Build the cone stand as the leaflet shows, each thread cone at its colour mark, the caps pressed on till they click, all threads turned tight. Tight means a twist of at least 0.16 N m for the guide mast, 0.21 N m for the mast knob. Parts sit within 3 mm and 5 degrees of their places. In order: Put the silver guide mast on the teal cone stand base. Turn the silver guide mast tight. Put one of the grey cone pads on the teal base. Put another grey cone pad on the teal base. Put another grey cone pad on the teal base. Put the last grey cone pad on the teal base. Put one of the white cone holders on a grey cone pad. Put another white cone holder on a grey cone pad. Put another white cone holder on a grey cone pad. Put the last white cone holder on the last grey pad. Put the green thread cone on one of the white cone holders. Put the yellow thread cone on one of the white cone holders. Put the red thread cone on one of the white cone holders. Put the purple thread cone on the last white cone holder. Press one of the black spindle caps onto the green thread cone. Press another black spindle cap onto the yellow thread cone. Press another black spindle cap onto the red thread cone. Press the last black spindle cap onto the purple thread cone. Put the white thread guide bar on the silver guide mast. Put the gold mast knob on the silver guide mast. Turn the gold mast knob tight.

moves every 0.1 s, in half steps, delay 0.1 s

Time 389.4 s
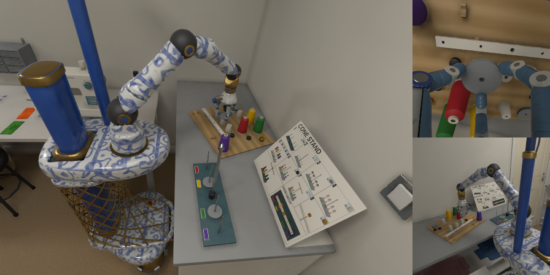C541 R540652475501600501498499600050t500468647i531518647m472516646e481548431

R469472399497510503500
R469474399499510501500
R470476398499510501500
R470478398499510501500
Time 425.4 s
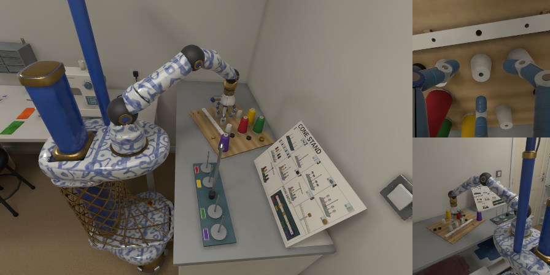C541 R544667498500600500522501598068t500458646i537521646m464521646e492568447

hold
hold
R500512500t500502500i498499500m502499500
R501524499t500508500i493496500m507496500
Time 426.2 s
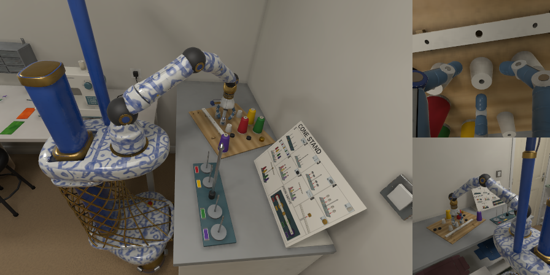C541 R544673498500600500522500598053t500465646i530517646m471517646e494570448

Rt500503501i497499501m502499501
Rt500502500i497498500m503498500
Rt500501500i498499500m502499500
Rt500506500i495497500m506497500
Rt500511500i490494500m510494500
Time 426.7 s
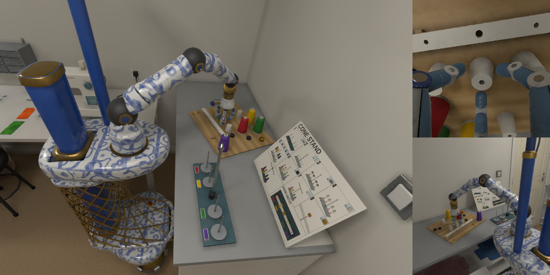C541 R544673498500600500522500598047t500468646i527516647m473515647e494570448

Rt500512500i490494500m510494500
Rt500502499i497499499m503498499
Rt500505498i493496497m508496497
Rt500509496i488493494m512493494
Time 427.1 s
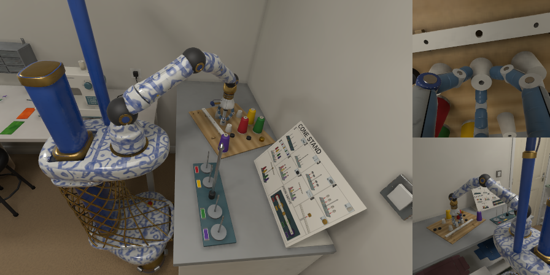C541 R544673498500600500522500598028t500477646i519511646m481510646e494570448

Rt500511496i486492493m514492493
R499496499i487493494m512493494
R497478494
R494458486
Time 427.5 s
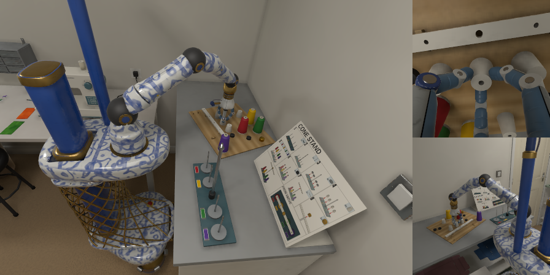C541 R544672498500600500522500598024t500479645i518510646m483509646e493569448

R483450462
R476452438
R468454417500502500500
R466458408
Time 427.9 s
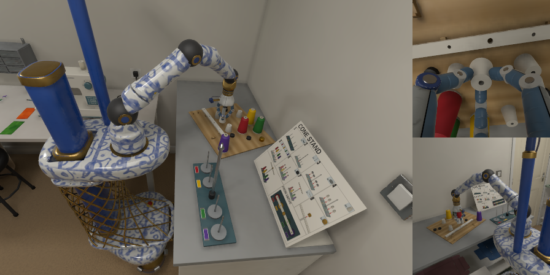C541 R540662488500600500522500598024t500479645i518510646m483509646e487556438

R465460403
R465462403
R466464402
R468464400m513495494
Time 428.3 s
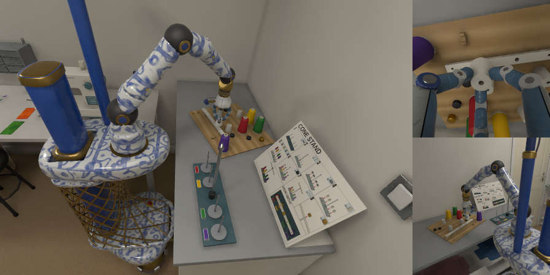C541 R532654468501600501523499597024t500479645i518510646m483509646e477543426

R469466399
R472468399499502501500
R475470399
R476470397
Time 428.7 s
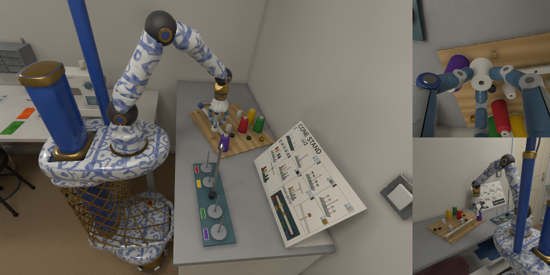C541 R526647447501600501524499597024t500480645i518510646m484510646e465535416

R477472396
R480474396
R480476396
R482476397499502501500
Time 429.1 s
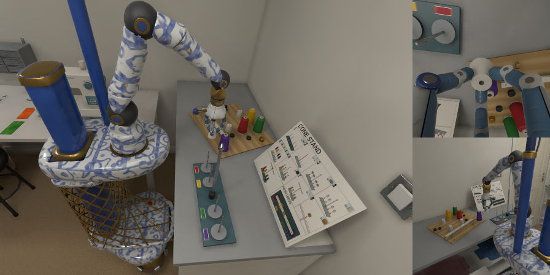C541 R521641424501600501524499597024t500480645i518510646m484510646e454531410

R483480407
R485488423
R490504449
R495514473
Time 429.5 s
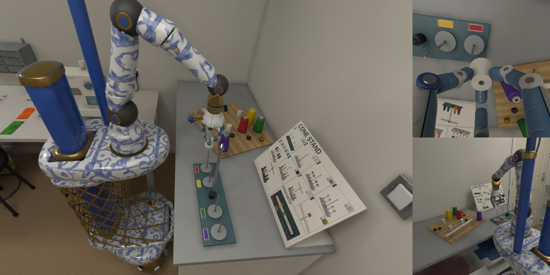C541 R517638406500600501525499597024t500480645i518510646m484510646e449530408

R498512490499500499500
R500504497499500499500
hold
hold
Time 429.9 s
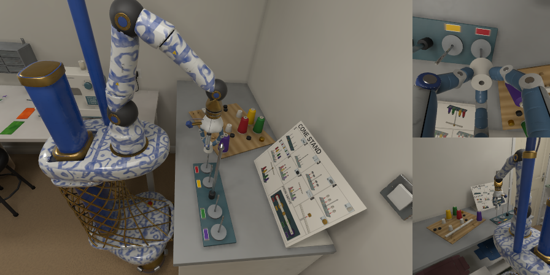C541 R516640404500600500524499597024t500480645i518510646m484510646e450530408

hold
R501502501
R506506503
R506508503
R504508501
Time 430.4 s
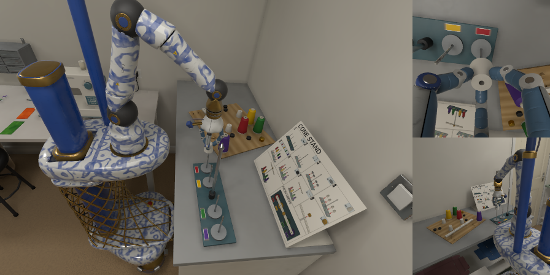C541 R517640404500600500524500597024t500480645i518510646m484510646e451530408

R503508500
R503508500
R501508501
R500508500
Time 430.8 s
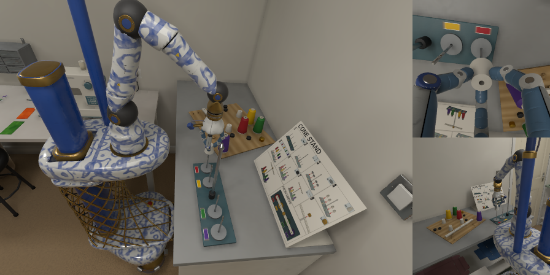C541 R518642405500600500525500597024t500480645i518510646m484510646e453531407

hold
hold
hold
R499524501
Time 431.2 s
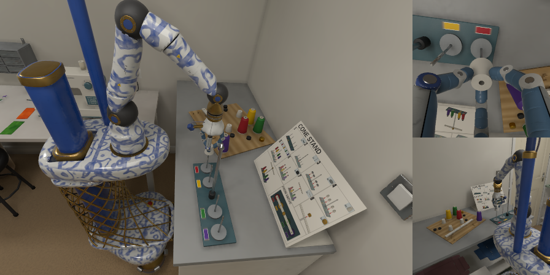C541 R518643405500600500525500597024t500480645i518510646m484510646e453531407

R500550500
R500564500
R500568500
R497570500i486493493
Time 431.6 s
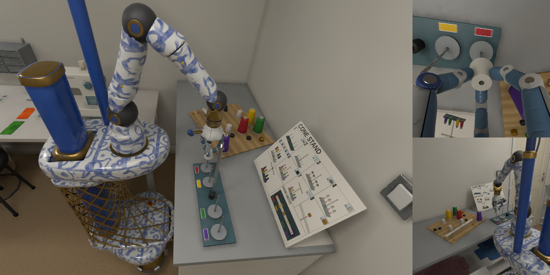C541 R518654405500600500524500597024t500480645i518510646m484510646e462534405

R499568499
R500558500
R499544501
R499524501
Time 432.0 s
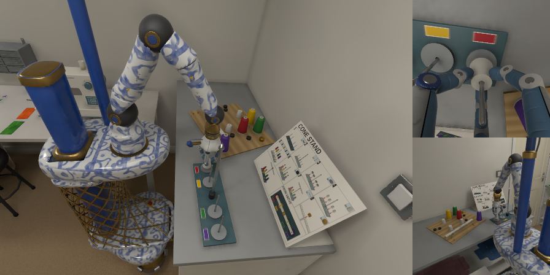C541 R517668405500600500524500597024t500480645i518510646m484510646e471539403

R499506499
hold
hold
Rt500506498i490495496m510496496
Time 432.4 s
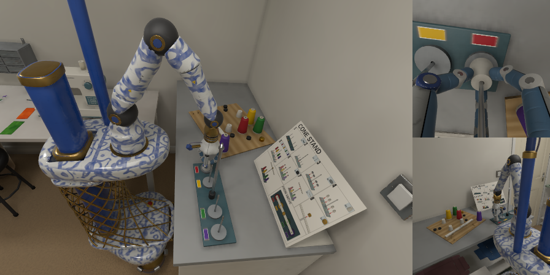C541 R517670405500600500524500597024t500480645i518511646m483510646e472539403

Rt500502500i496498499m503499499
Rt500499500i501500500m499500500
R500500500i501500500m499501500
Rt500498499i501501499m499501499
Rt500498500i502501500m499501500
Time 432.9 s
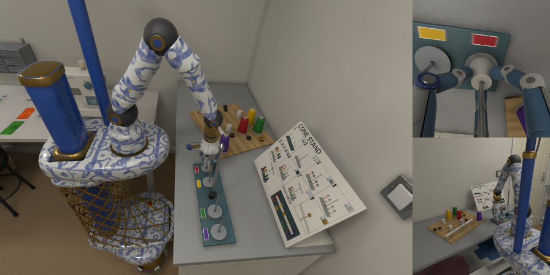C541 R517670405500600500524500597028t500478646i519512646m481511646e472539403

Rt500494500i505503500m494504500
Rt500493501i507504501m492504501
Rt500494501
Rm496502500
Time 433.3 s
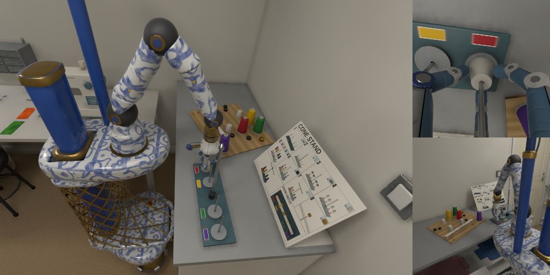C541 R517670405500600500524500597042t500471646i525515647m475514647e472539403

Rt500498500i502501500
Rm499501500
R500496500t500499500
R494480506500502500500
R488462516500504500500
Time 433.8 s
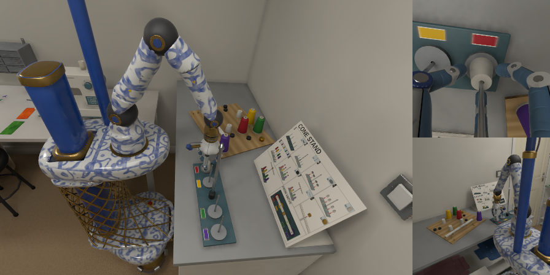C541 R517669405500600500525500597046t500469646i527516647m473515646e470538404

R478456537500508500500
R473460563500512500500
R480470585500510500500
R489482599500506500500
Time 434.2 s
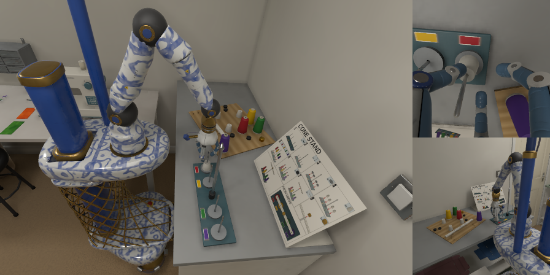C541 R513660415501600500531500595047t500469646i527516647m473515646e461534410

R503492605
R510496606501502501500
R516500609
R518502606501498501500
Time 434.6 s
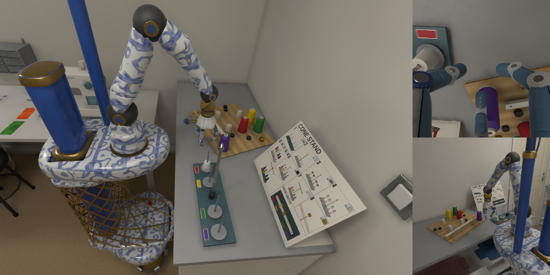C541 R514658437501600499533500594047t500469646i527516647m473515646e465535418

R523502604
R525504604
R527504605503498500500
R528506604
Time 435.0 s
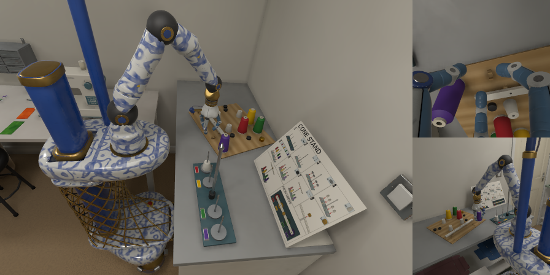C541 R519659460500600499532501595047t500469646i527516647m473515646e473541428

R530506602501496499500
R530506602
R532506602
R534506601503498500500
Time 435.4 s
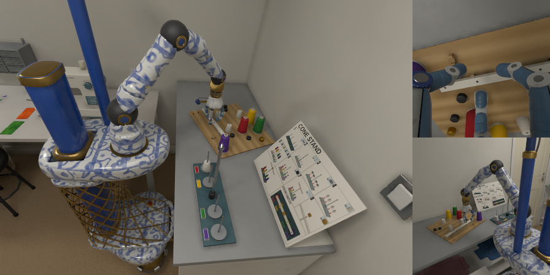C541 R526660482500600499530501595047t500469646i527516647m473515646e480550439

R534508601503496500500
R532510600
R529512591501498499500
R526514580501498499500
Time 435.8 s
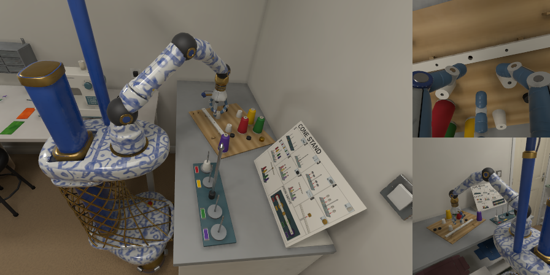C541 R533662504499600499529501596047t500469646i527516647m473515646e486563452

R518520553
R511522527
R506514508
hold
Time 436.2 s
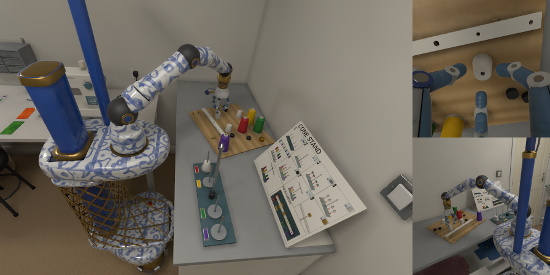C541 R536666514500600499528501596047t500469646i527516647m473515646e488571457

hold
hold
R500514500
R500528500501498499500
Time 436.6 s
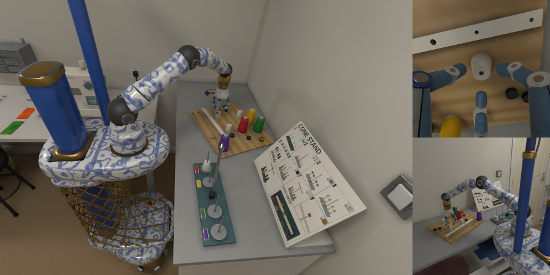C541 R536667514500600500528500596047t500469646i527516647m473515646e488572457

R500530500
R501522499
R500514500
hold
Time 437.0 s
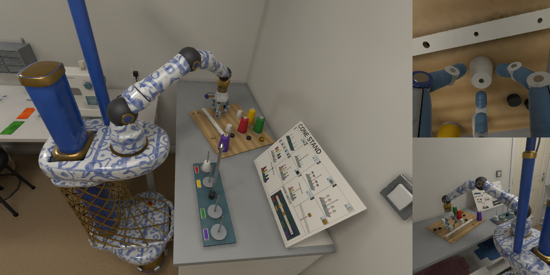C541 R537673514501600500527499596047t500469646i527516647m473515646e489574458

hold
hold
Rt500505500i495497500m505497500
Rt500511500i490494500m509495500
Rt500512500i490494500m510494500
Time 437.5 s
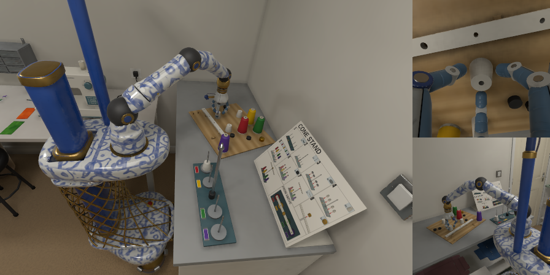C541 R537673514501600500527499596041t500472646i525515647m475514647e489574458

Rt500502499i497498499m503498499
Rt500505498i492495497m508495497
Rt500509496i488493494m512493494
R500488497t500511496i486492493m514493493
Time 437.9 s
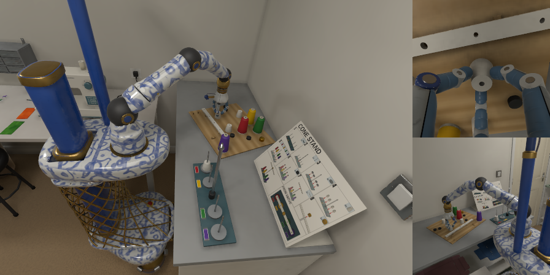C541 R537673514501600500527499596026t500479646i518510646m482510646e489574458

R500468492m513494494
R496454472
R493452446499502501500
R491454422
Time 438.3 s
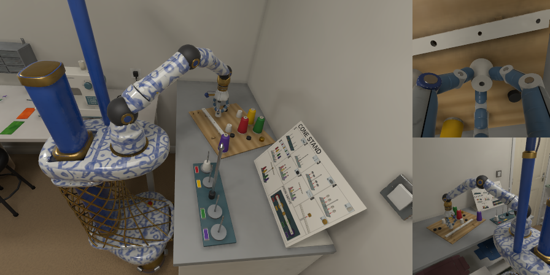C541 R536666510501600501527499596024t500480646i518510646m483510646e487566453

R489458410499504501500
R489460404
R489462401499504501500
R490464400
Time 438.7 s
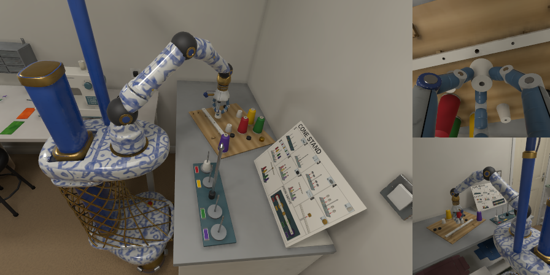C541 R534657491501600501530499595024t500480646i518510646m483510646e482552440

R489464398499502501500
R489466398499504501500
R489466398499504501500
R490468397
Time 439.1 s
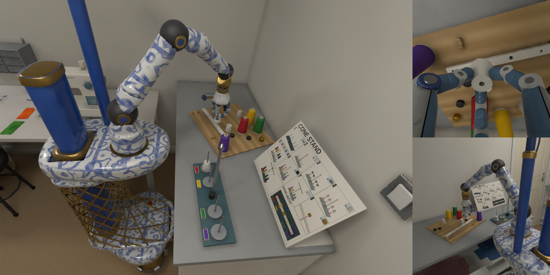C541 R531650469501600501532499595024t500480646i518510646m483510646e474542427

R490468397499504501500
R490470397
R492472398499504501500
R493474397
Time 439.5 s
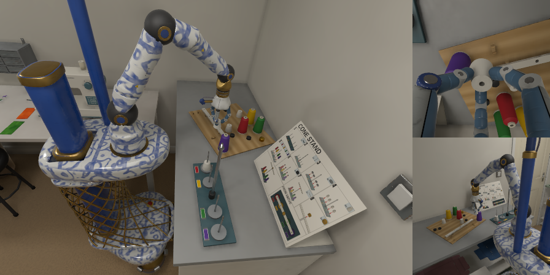C541 R528643447501600501534499594024t500480646i518510646m483510646e465535418

R493474397499504501500
R490476397
R490480397499504501500
R490484397
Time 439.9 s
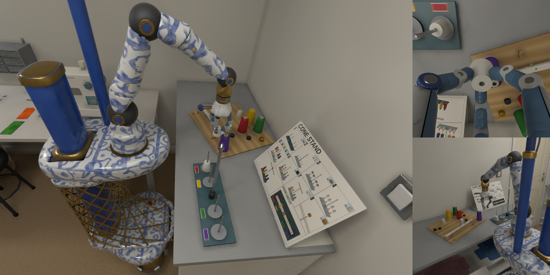C541 R526638425500600501537499593024t500480646i518510646m483510646e458532411

R490486394497504500500
R489488396
R487492397499504501500
R489498401
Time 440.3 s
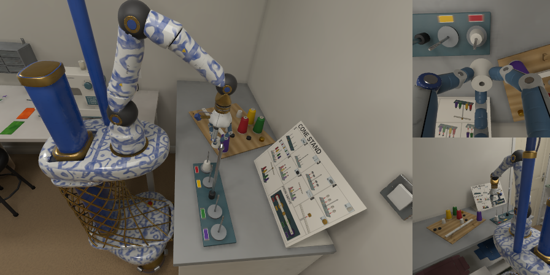C541 R523635403500600501539500592024t500480646i518510646m483510646e454531407

R489504410
R490512432499502499500
R493518461
R498518482
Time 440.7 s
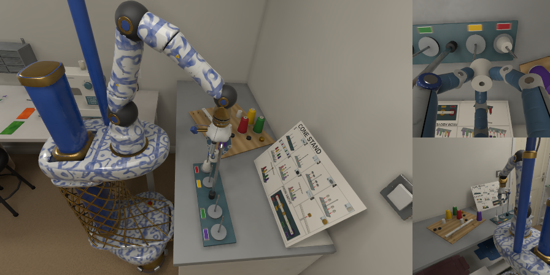C541 R521637386500600501541499591024t500480646i518510646m483510646e455532403

hold
R500502500
hold
Rm513495494
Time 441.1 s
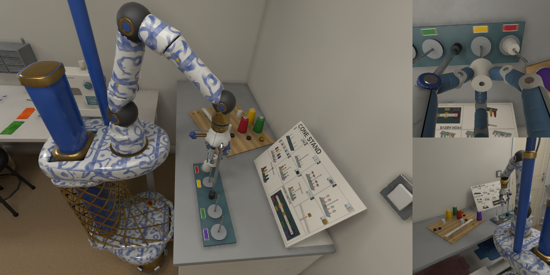C541 R521639384500600500541500591024t500480646i518510646m483510646e455532403

R499502501
R497506500
R497508500
R497510500
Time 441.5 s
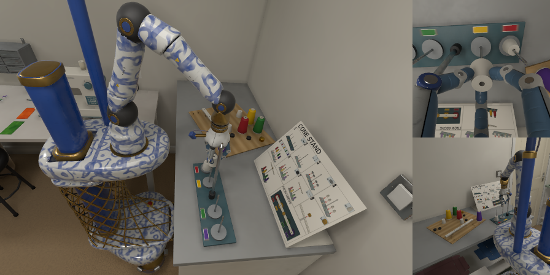C541 R520640385500600500541500591024t500480646i518510646m483510646e455532403

R497510500
R500510500
R500510500
R500510500
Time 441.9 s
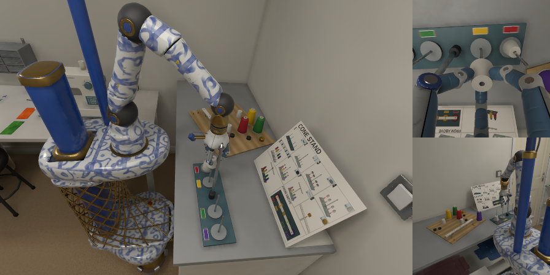C541 R520642385500600500541500591024t500480646i518510646m483510646e457532403

R497508500
hold
R500500500
hold
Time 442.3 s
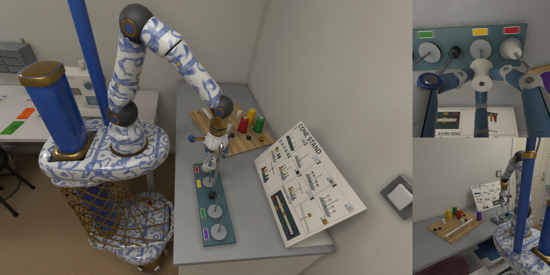C541 R520643385500600500541500591024t500480646i518510646m483510646e457532403

hold
R500524500
R500550500
R501564499
R500568500
